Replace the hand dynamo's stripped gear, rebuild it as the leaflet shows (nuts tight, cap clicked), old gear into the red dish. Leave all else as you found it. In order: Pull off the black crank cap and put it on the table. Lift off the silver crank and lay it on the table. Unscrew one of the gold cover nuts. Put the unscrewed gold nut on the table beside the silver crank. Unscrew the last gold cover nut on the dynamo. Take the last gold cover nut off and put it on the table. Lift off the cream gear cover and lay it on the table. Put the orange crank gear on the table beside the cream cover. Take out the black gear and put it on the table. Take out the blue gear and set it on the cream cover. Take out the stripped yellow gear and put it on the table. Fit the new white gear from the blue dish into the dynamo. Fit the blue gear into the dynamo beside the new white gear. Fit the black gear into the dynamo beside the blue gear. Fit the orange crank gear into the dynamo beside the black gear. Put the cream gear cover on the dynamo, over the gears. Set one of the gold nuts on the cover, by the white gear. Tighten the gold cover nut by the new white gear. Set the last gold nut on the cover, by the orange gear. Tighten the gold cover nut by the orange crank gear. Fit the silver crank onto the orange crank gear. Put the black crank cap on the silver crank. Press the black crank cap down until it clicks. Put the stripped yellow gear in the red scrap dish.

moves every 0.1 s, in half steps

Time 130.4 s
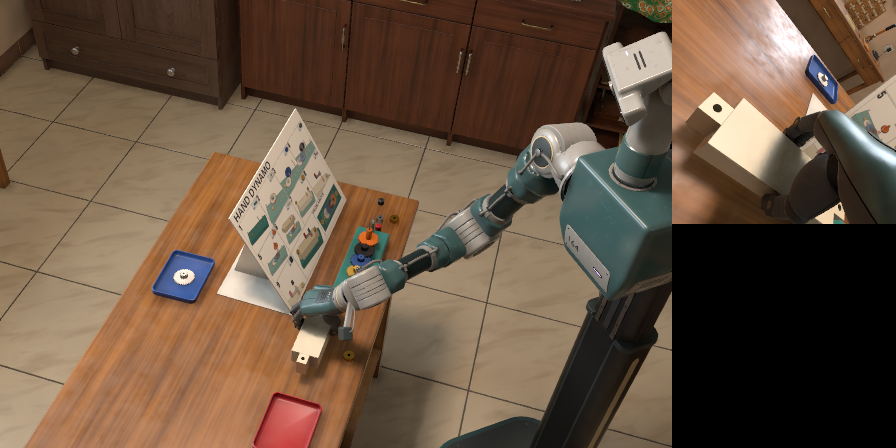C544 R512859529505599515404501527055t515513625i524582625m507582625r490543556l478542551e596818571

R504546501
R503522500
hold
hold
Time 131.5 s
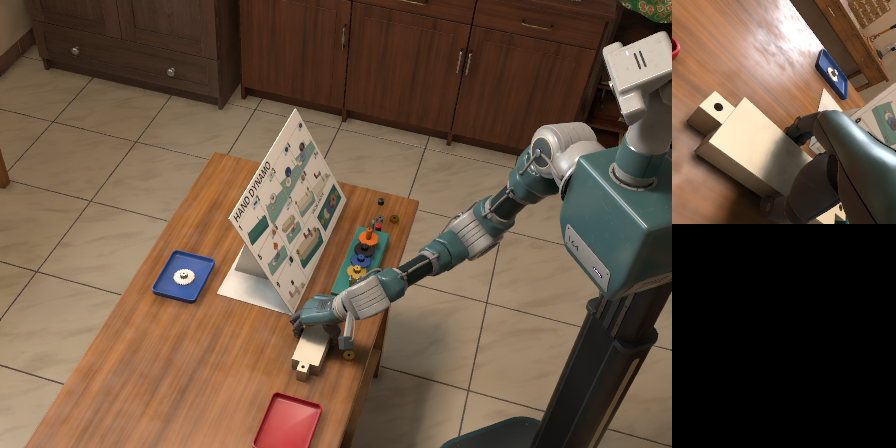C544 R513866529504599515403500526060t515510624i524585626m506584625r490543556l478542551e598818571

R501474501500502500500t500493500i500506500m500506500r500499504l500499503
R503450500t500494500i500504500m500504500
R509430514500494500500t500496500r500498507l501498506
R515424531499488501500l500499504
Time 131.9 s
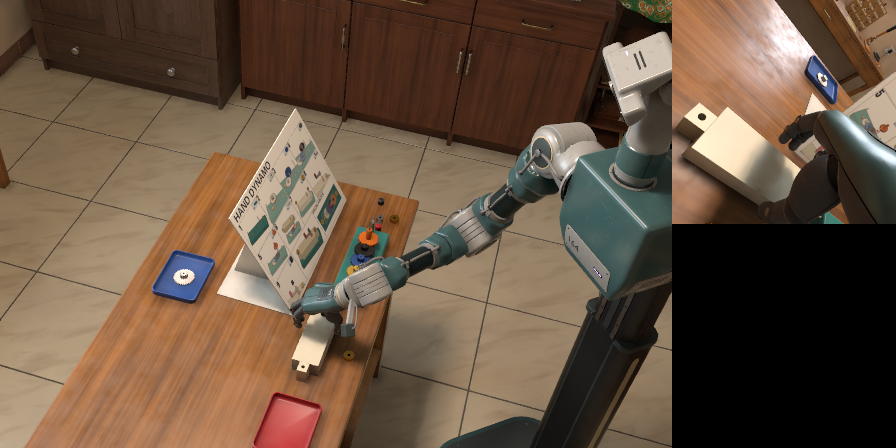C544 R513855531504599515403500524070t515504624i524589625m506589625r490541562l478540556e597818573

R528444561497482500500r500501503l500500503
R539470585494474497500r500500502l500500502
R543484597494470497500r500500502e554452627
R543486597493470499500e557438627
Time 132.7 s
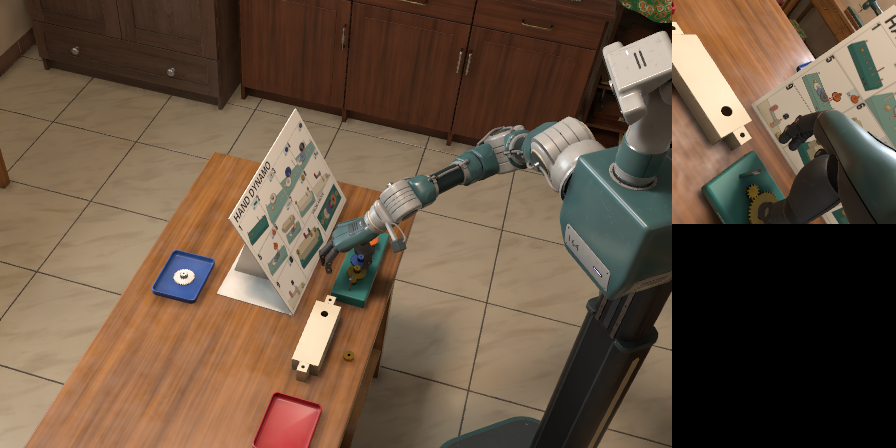C544 R528846567501600507401501487071t515504624i524589625m506589625r490540566l479540559e619794616

R543486595494470497500
R542486596494470497500e555396559
R540488595494472497500e558424535
R539488590496474499500e561458513
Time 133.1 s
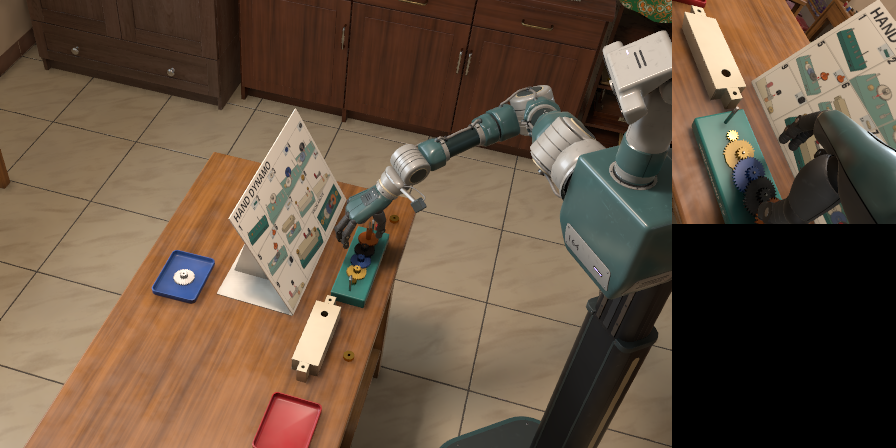C544 R538842589500600502407501464071t515504624i524589625m506589625r490540566l479540559e631774628

R533490577496478499500e551482501
R525492558496482499500e537496496
R515494531497488500500e518502495
R506498508
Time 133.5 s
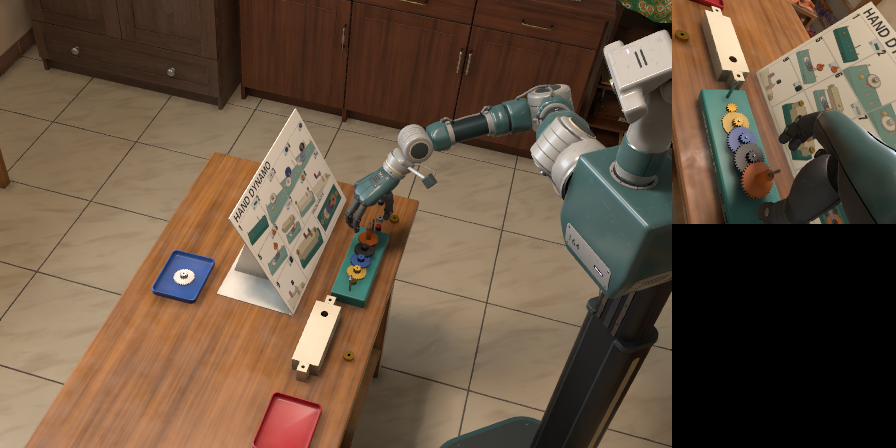C544 R542841600500600500411500454071t515504624i524589625m506589625r490540566l479540559e640772628

hold
hold
hold
R501520499t500502500i500497500m500497500e501524490
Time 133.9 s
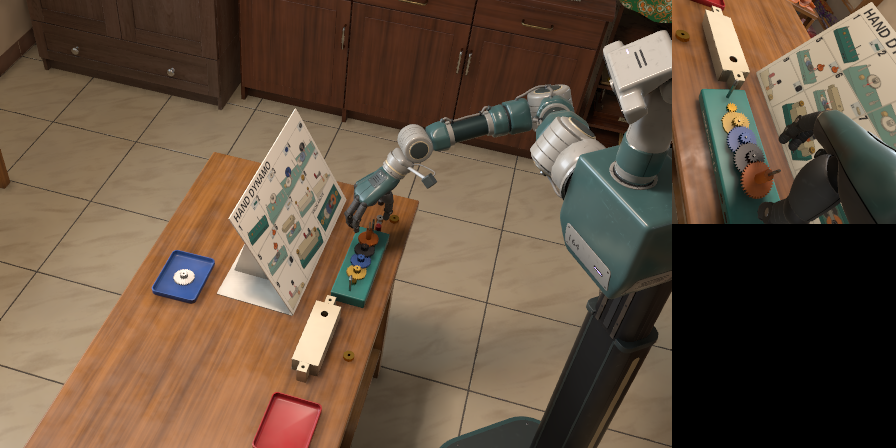C544 R542841600500600500412500453070t515504624i524589625m506589625r490540566l479540559e640772628

R503540500t500508500i500492500m500492500e502544480
R503542500t500512500i500488500m500488500e502546477
R501530499501500499500t500511500i500488500m500488500e501534482
R500518497t500510500i500488500m500488500
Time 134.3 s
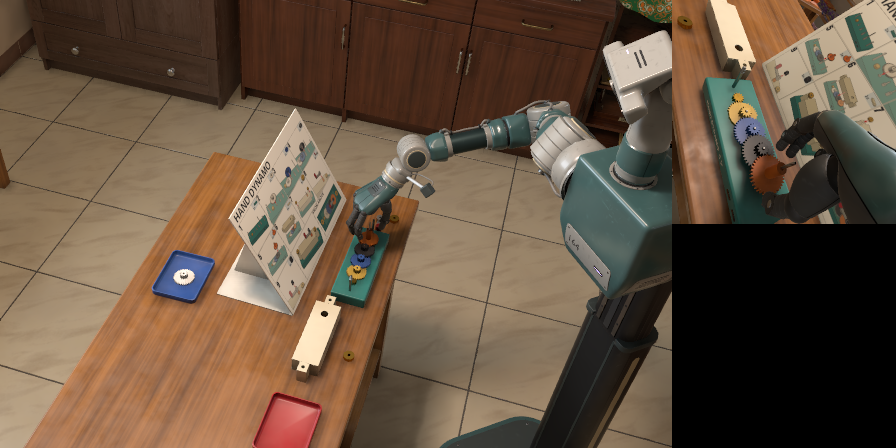C544 R542849600501600500412500453046t515515625i524576625m506576625r490540566l479540559e640780624

Rt500510500i500489500m500489500
Rt500510500i500495500m500495500
Rt501500500
Rt501506498i499495499m500495498r500500499
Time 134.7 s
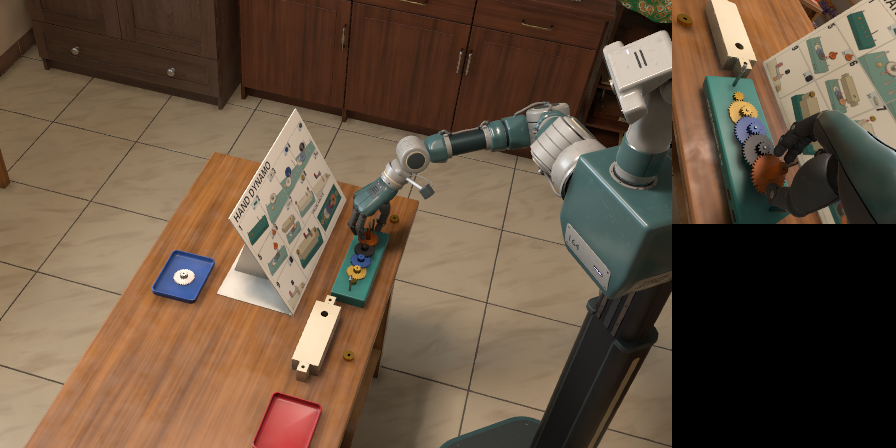C544 R542849600501600500412501453031t515523625i524569625m506569625r490540566l479540559e640781623

Rt500504500i500495500m500495500r500500501
Rt500504500i500495500r500500501
Rt500502501i500496501m500497501
Rt500504500i500495500m500495500
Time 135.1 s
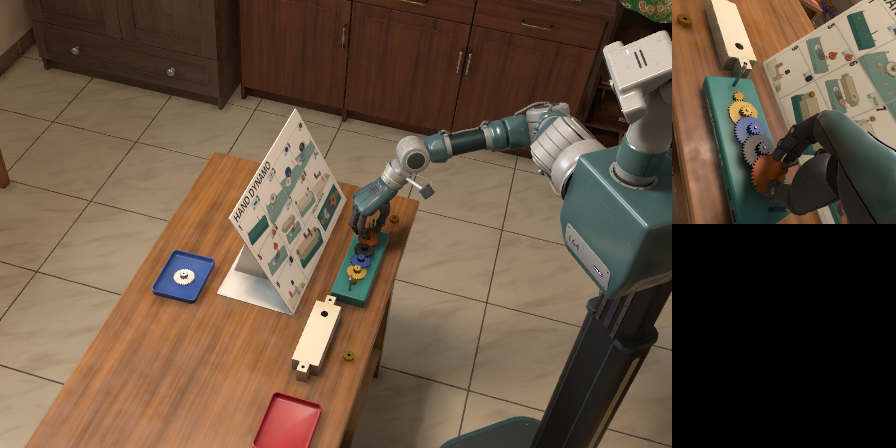C544 R542849600501600500412501453020t515528624i523562626m506563626r490540567l479540559e640781623

Rt500505500i500494500m500495500
Rt500505500i500494500m500495500
Rt500505500i500494500m500495500
Rt500505500i500497500m500495500
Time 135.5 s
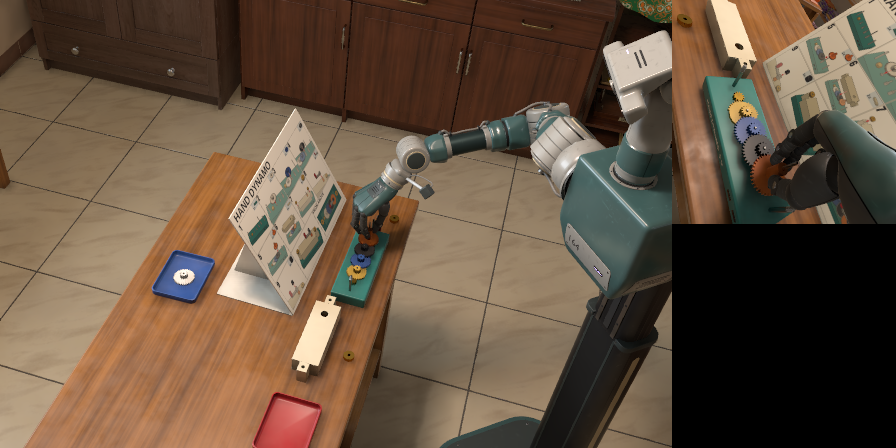C544 R542849600501600500412501453009t515533625i524557626m506557626r490540567l479540559e640781623

Rt500501500i500497499m500499499
Rt500505498i499495498m500498498r500500499
Rt500509497i499494498m500496498r500500497l500500497
Rt501509497
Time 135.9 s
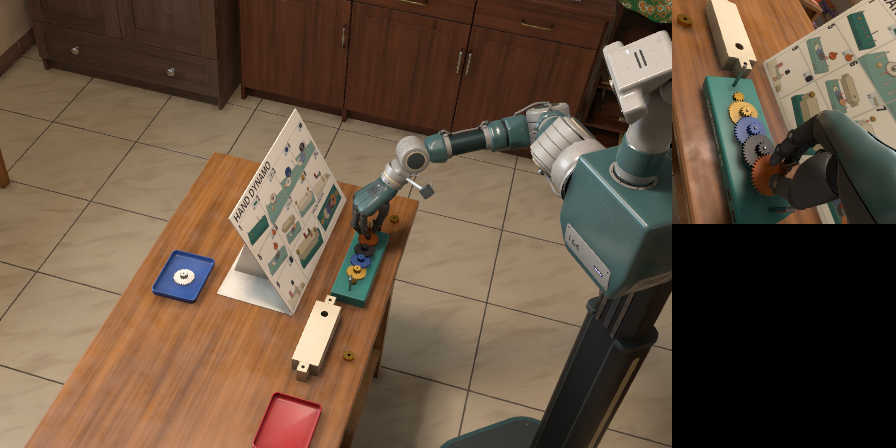C544 R542849600501600500412501453007t515534624i524555626m506557625r490540565l479540558e640781623

Rm500495498r500500497
R501498499i499495498r500500497l501501498
R501494499r500500497l501501498
R501482499r500500497l500501498
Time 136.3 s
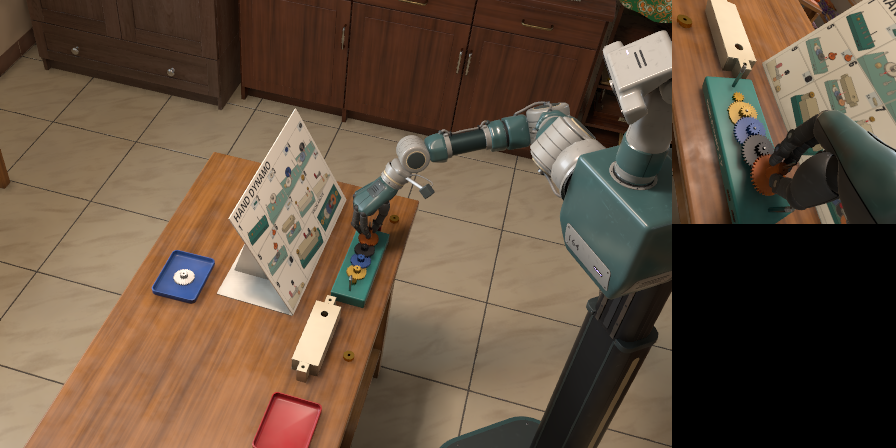C544 R542849600501600500412501453006t515535624i525555626m507556625r490540561l479541555e640781624

R501468499e507506495
R501458499t502508498r500500497l500500498e511516488
R501458499
R501458499
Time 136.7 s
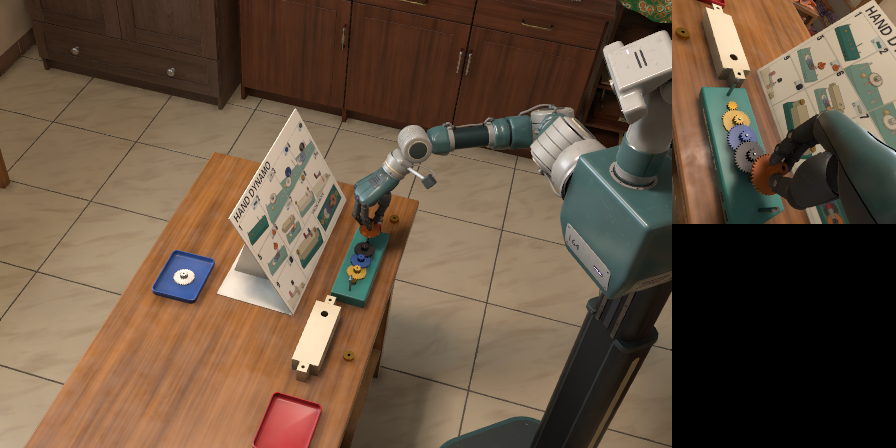C544 R542841600500600500411500453006t515535624i525555626m507556625r491540558l479541553e642782622

R500458497i498494498r500501498l500501498e503504497
R500452497e504516490
R497450492e496510496
R477466463r499502499
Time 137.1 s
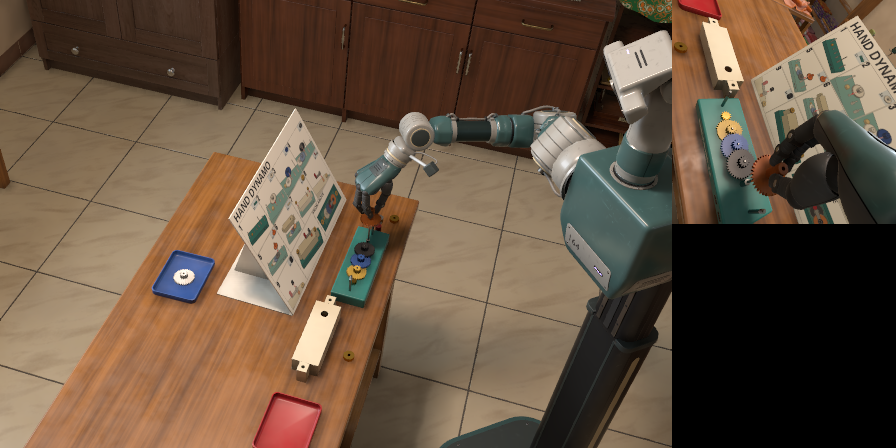C544 R542831599500600500411500454006t515534624i524555626m507556625r491541557l478542551e643783621

R453488432
R439504413
R434510409
R436512408
